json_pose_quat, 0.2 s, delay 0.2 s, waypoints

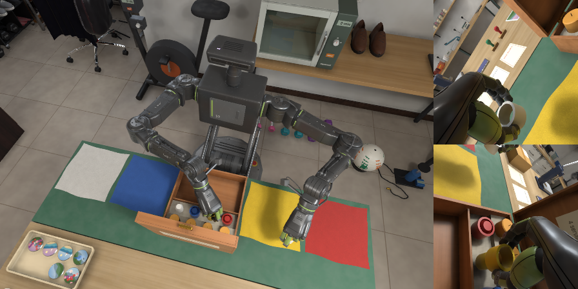R 534 63 860, 17 -5 -98, 54 84 5, 37, tips 15 20 124, 24 71 125, 7 72 125, -10 43 56, -22 42 51. L 539 368 880, 17 12 -98, -93 34 -12, 36, tips 15 -20 124, 24 -70 125, 6 -72 125, -10 -43 56, -22 -42 51. Base. Camera 844 170 1864, -52 -15 -84, -29 96 1
{"right": {"position": [0.534, 0.063, 0.860], "rotation": [0.089, 0.284, 0.955, -0.002], "gripper": 0.037, "thumb": [0.015, 0.020, 0.124], "index": [0.024, 0.071, 0.125], "middle": [0.007, 0.072, 0.125], "ring": [-0.010, 0.043, 0.056], "little": [-0.022, 0.042, 0.051]}, "left": {"position": [0.539, 0.368, 0.880], "rotation": [0.105, -0.572, 0.813, -0.001], "gripper": 0.036, "thumb": [0.015, -0.020, 0.124], "index": [0.024, -0.070, 0.125], "middle": [0.006, -0.072, 0.125], "ring": [-0.010, -0.043, 0.056], "little": [-0.022, -0.042, 0.051]}, "base": [0.000, 0.000, 0.000]}

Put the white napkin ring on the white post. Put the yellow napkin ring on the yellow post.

{"right": {"position": [0.534, 0.064, 0.849], "rotation": [0.088, 0.285, 0.954, -0.003], "gripper": 0.023, "thumb": [0.016, 0.035, 0.121], "index": [0.023, 0.063, 0.123], "middle": [0.006, 0.066, 0.123]}, "left": {"rotation": [0.105, -0.576, 0.811, -0.001], "gripper": 0.022, "thumb": [0.016, -0.034, 0.121], "index": [0.023, -0.065, 0.124], "middle": [0.006, -0.065, 0.123], "little": [-0.021, -0.041, 0.051]}}
